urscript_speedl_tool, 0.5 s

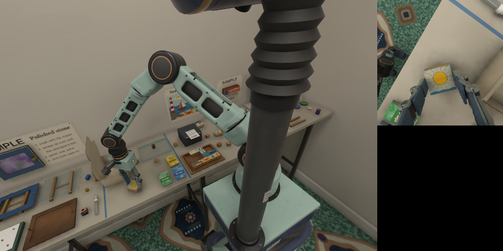R -337 666 513, 0 100 0, -96 0 28, 55. Base. Camera 1519, -6 58 81, 99 11 0

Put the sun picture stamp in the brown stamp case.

speedl(in_tool([-0.073, -0.124, -0.088, -0.01, -0.02, 0.77]), a=5)
rq_move(165)
set_base([0.000, 0.000, 0.000])
